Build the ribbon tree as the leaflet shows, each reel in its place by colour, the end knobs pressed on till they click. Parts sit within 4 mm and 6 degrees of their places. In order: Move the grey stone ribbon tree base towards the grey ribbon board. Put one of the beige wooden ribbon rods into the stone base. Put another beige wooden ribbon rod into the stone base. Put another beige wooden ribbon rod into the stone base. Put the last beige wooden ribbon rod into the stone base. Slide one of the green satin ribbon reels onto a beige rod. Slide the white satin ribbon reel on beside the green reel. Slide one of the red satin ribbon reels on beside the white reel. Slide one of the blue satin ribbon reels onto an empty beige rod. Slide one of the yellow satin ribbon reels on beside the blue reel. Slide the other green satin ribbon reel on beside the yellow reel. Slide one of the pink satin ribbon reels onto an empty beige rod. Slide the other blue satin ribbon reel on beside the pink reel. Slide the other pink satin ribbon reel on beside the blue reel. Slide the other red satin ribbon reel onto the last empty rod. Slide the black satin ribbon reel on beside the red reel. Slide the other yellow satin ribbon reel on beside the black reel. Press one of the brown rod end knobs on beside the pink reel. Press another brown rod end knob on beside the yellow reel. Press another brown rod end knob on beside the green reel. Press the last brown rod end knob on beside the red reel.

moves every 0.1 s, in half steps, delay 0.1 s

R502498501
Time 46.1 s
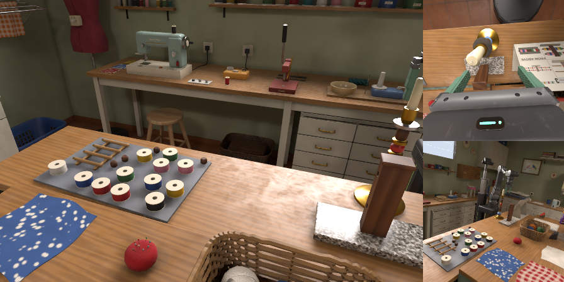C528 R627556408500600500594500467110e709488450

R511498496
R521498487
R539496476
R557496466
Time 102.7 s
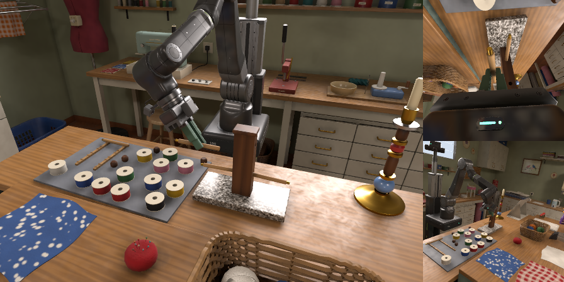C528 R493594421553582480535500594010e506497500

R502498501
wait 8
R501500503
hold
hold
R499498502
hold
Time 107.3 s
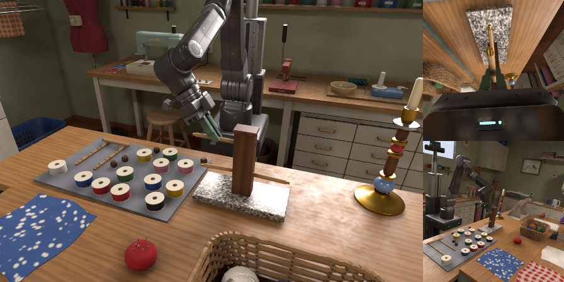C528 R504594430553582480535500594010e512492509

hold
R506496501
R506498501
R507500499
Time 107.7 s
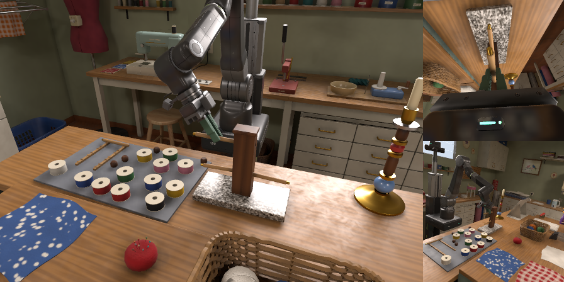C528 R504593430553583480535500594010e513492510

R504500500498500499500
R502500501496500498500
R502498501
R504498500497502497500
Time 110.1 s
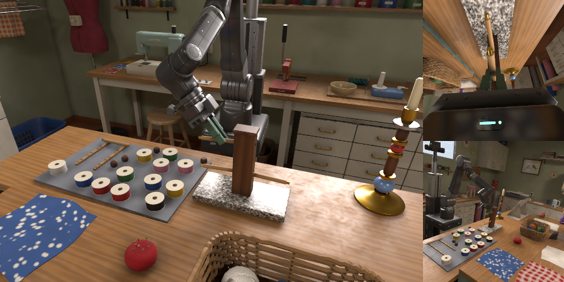C528 R508594429559577476537501593010e512493508

R509498500
R506498501
R506498501
R502498501500500500500
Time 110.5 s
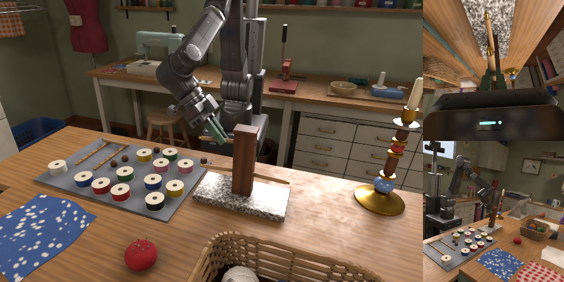C528 R508594429559577475537502593010e512493508

hold
hold
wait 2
R491500505
R480500511
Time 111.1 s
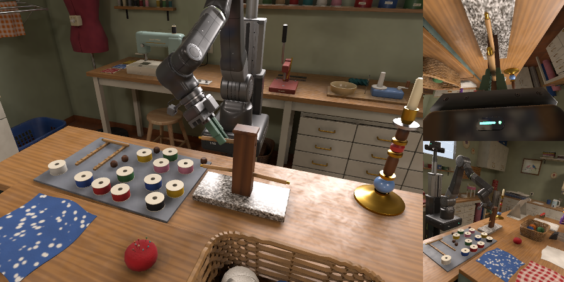C528 R508594429559577476536502593010e512493508

R466498513
R455498513
R451500507501500503500
R463500495501500503500
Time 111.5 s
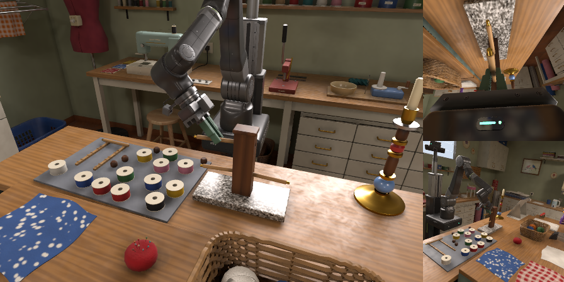C528 R505594430559577476536502593010e509493508

R474498484504500506500
R479498478503498508500
R482498472503498508500
R484498471504498506500
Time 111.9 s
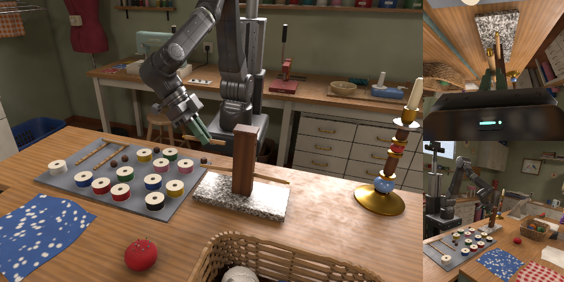C528 R496594427557579477536501593010e507495505

R488498477
R494498484501500503500
R497498492
R499498497
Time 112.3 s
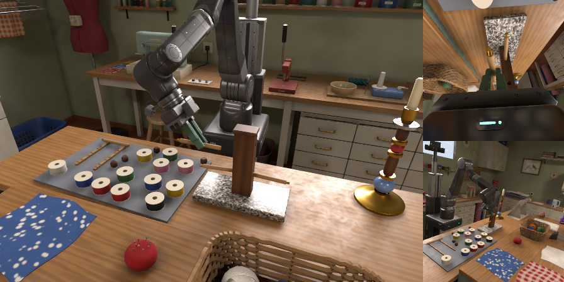C528 R494594422555581480535500594010e506497501

R500498500
hold
hold
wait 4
R506498511
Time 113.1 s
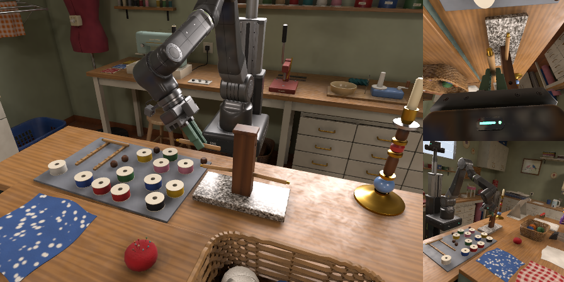C528 R493594421554582480535500594010e506497500

R512498523
R517498536
R523498543501500498500
R527498538
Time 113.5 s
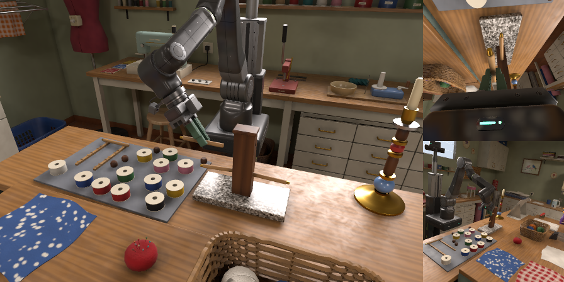C528 R496594426554581479535500594010e507495504

R529500528
R529500513
R526498501498500499500
R519498496
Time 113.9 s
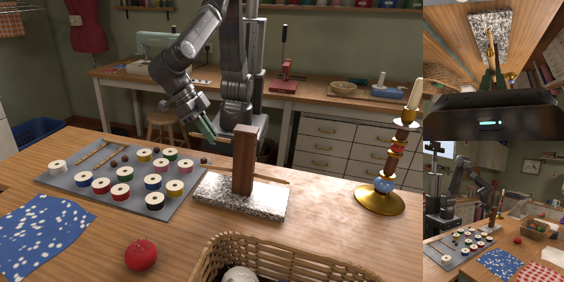C528 R502594431555581480535500594010e510493508

R514498498
R514498498
R514498498
hold
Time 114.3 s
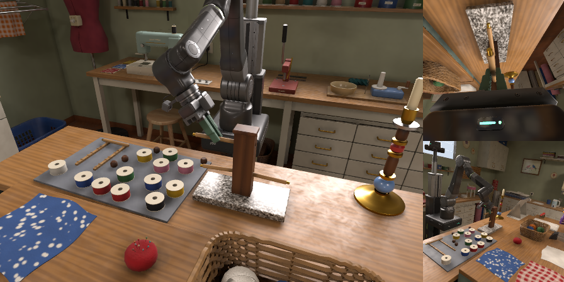C528 R504593430555581479535501594010e512492509

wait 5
R499500502
hold
hold
R510500498
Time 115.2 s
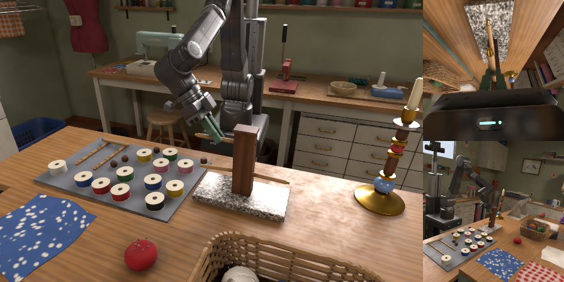C528 R506593430555580479535501594010e512492509

R520500494
R523500493
R519500496
R512500497
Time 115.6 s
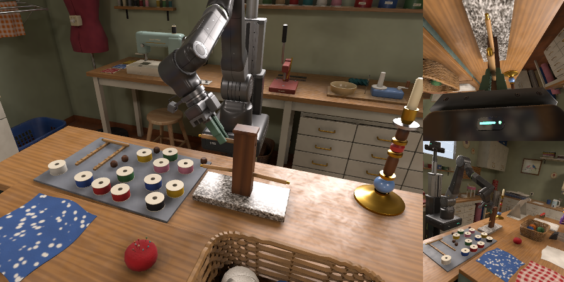C528 R509593428555581479535500594010e513492509

R507500499500500500514
hold
hold
hold
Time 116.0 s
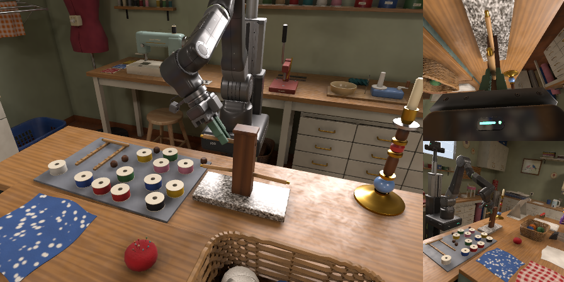C528 R510593428555581479535500594010e514492508

hold
hold
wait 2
R491488505
R480478511
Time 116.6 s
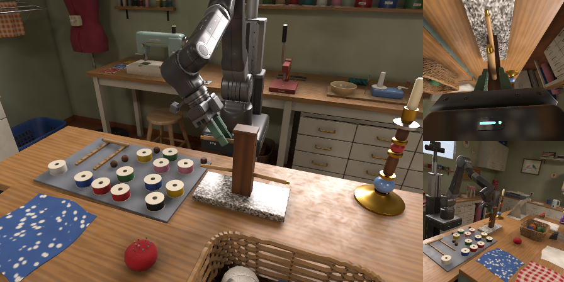C528 R510594428555581479535500594024e514492508

R467468516
R455462522
R440468537
R427482551500500500504
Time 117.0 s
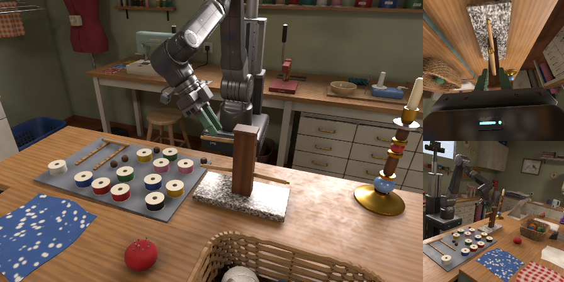C528 R503588431555581479535501594024e512491512

R419496560
R415508563502500501500
R417518564
R417524564
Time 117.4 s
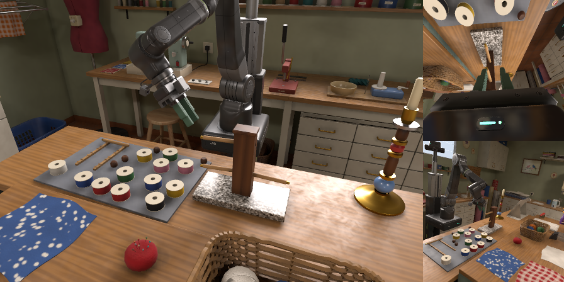C528 R484586444555581479535500594028e507491516

R417530564501502503500
R418534562
R420538561
R419540558
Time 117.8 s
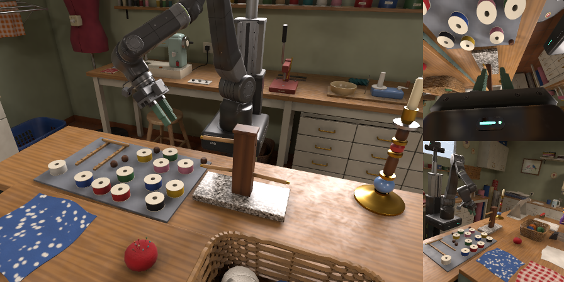C528 R468592456554581479536500593028e498493516

R420544556
R420544556
R421544555
R421546555501502503500
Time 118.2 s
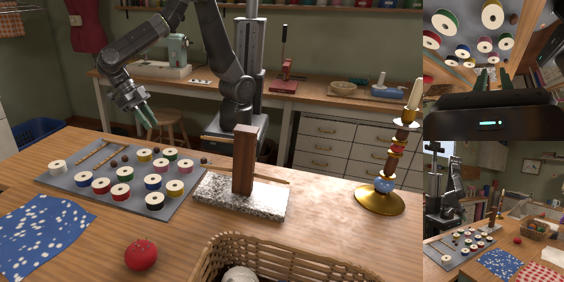C528 R450601468554581479536500593028e486498515

R421546555
R421544555
R420542556
R420540556
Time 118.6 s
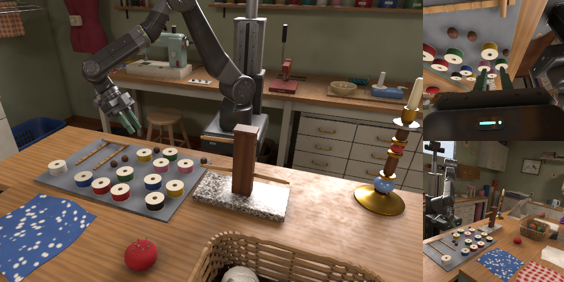C528 R431613482554582478537500593028e471505515

R423536555
R429534552501502503500
R443526545
R456518535
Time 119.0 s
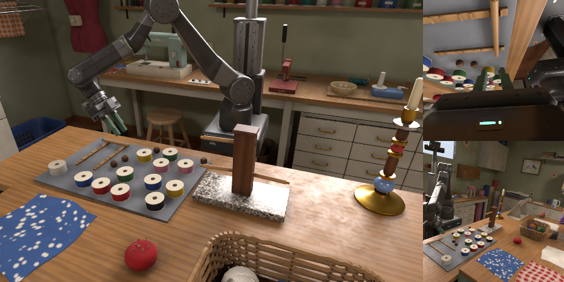C528 R414621493553582478538500593028e457514518

R472512525
R483508514
R492504508
hold
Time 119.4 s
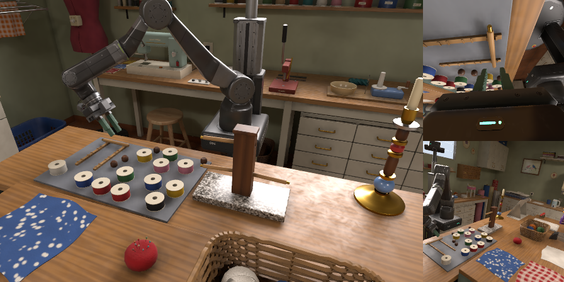C528 R408623498553582478538500593028e452519520

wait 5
R504498502
hold
hold
R503498499
hold
R502500501
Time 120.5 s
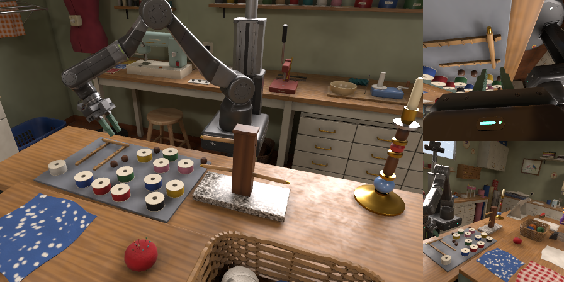C528 R408623498553582478538500593028e452519520

R501512503
R501526503
R501540503
R500548500498500499500
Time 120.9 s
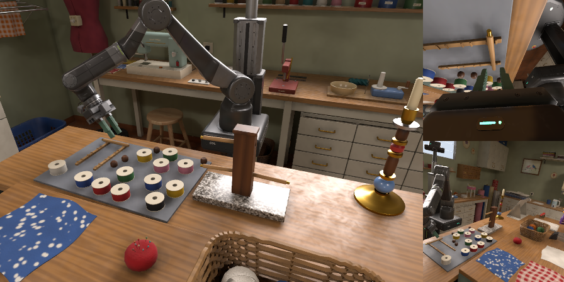C528 R408626498553582479538500593028e450520520

R502540501
R502524501
R502508501
hold
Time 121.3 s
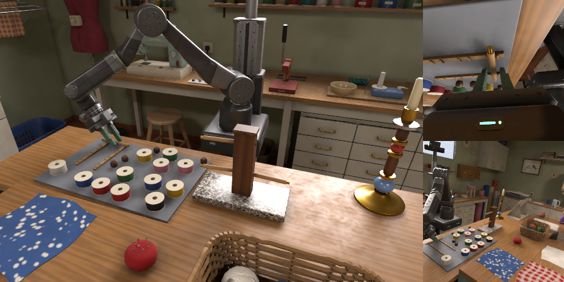C528 R408635498553582478538501593028e447525519

R502498501500500500472
R502500501
hold
hold
hold
